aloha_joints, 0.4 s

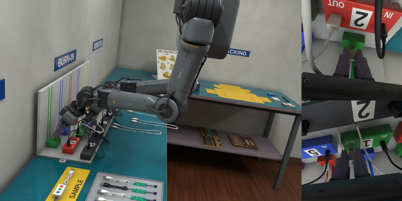R joints -10 -8 -25 94 37 -51 -16, 449 -85 62, 52 0 -85, 0 100 0, 15. L joints 2 -6 -25 83 29 -55 -4, 520 81 63, 52 -1 -86, 0 100 0, 15. Torso joints 589. Base. Camera 148 1174 605, 1 -95 -30, -99 -5 14
[0.037, -0.096, -0.435, 1.455, 0.500, -0.958, -0.076, 0.16, -0.175, -0.140, -0.428, 1.644, 0.638, -0.899, -0.277, 0.16, 0.589, 0.000, 0.000, 0.000]

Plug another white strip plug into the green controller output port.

[0.033, -0.103, -0.424, 1.424, 0.488, -0.934, -0.062, 0.00, -0.178, -0.144, -0.412, 1.612, 0.606, -0.878, -0.258, 0.00, 0.589, 0.000, 0.000, 0.000]
